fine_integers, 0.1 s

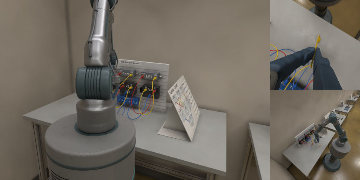R 401 186 154, -16 -12 -98, -30 95 -7, 2. Base. Camera -542 -455 593, 85 43 -31, 46 -89 3
40086,18581,15445,4380,-29320,1408,225,0,0,0

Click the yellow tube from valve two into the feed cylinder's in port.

40733,17646,14823,5307,-29820,1920,0,0,6,0
